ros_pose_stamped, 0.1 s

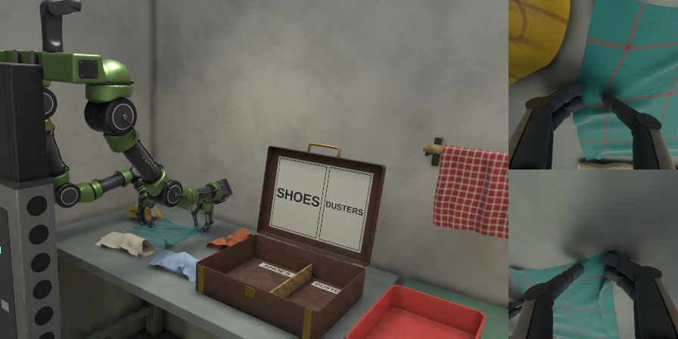R 652 -90 803, 0 25 -97, 0 -97 -25, 27, tips 0 -22 145, 12 22 146, -12 22 147. L 515 114 798, 1 0 -100, 0 -100 0, 26, tips 0 22 146, 12 -21 147, -12 -21 146. Base. Camera -783 -1378 1532, 80 56 -23, 58 -81 5
right_pose: {position: {x: 0.6516, y: -0.0896, z: 0.8030}, orientation: {x: -0.992, y: 0.001, z: 0.000, w: 0.125}}
right_gripper: {position: 0.0272}
right_thumb: {thumb_x: 0.0000, thumb_y: -0.0222, thumb_z: 0.1452}
right_index: {index_x: 0.0115, index_y: 0.0218, index_z: 0.1465}
right_middle: {middle_x: -0.0115, middle_y: 0.0222, middle_z: 0.1466}
left_pose: {position: {x: 0.5149, y: 0.1135, z: 0.7976}, orientation: {x: 1.000, y: 0.001, z: 0.005, w: 0.000}}
left_gripper: {position: 0.0258}
left_thumb: {thumb_x: 0.0000, thumb_y: 0.0217, thumb_z: 0.1458}
left_index: {index_x: 0.0115, index_y: -0.0212, index_z: 0.1467}
left_middle: {middle_x: -0.0115, middle_y: -0.0212, middle_z: 0.1464}
base: {forward: 0.0000, left: 0.0000, turn_left: 0.000}

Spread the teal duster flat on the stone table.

right_pose: {position: {x: 0.6524, y: -0.0936, z: 0.7981}, orientation: {x: -0.992, y: 0.001, z: 0.001, w: 0.125}}
right_gripper: {position: 0.0362}
right_index: {index_x: 0.0115, index_y: 0.0311, index_z: 0.1490}
right_middle: {middle_x: -0.0115, middle_y: 0.0296, middle_z: 0.1486}
left_pose: {position: {x: 0.5137, y: 0.1146, z: 0.7928}, orientation: {x: 1.000, y: 0.001, z: 0.002, w: -0.001}}
left_gripper: {position: 0.0288}
left_thumb: {thumb_x: 0.0000, thumb_y: 0.0222, thumb_z: 0.1463}
left_index: {index_x: 0.0115, index_y: -0.0224, index_z: 0.1468}
left_middle: {middle_x: -0.0115, middle_y: -0.0247, middle_z: 0.1475}
base: {forward: -0.0001, left: 0.0000, turn_left: 0.000}
